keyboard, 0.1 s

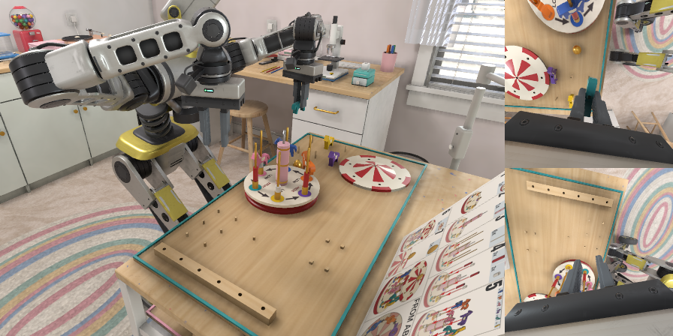R -73 287 617, 0 100 0, -98 0 21, 26. L 146 337 991, 0 100 0, -71 0 70, 14. Base. Camera 527, 0 50 87, 100 0 0

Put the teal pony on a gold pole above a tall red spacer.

L> a5 r1 s9 e4 x5
